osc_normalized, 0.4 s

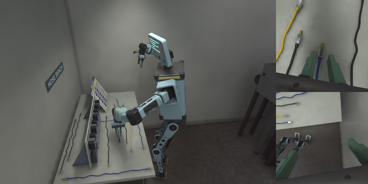R 356 -365 429, 14 7 -99, 44 -90 0, 110. L 373 413 51, -20 47 -86, 92 40 0, 25. Base. Camera -14 1429 1085, 19 -85 -49, -98 -22 1

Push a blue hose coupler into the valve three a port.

[0.000, 0.000, 0.000, 0.000, 0.000, 0.000, -1.00, -0.025, 0.049, -0.158, 0.001, 0.004, 0.017, 0.55, 0.000, 0.000, 0.000]
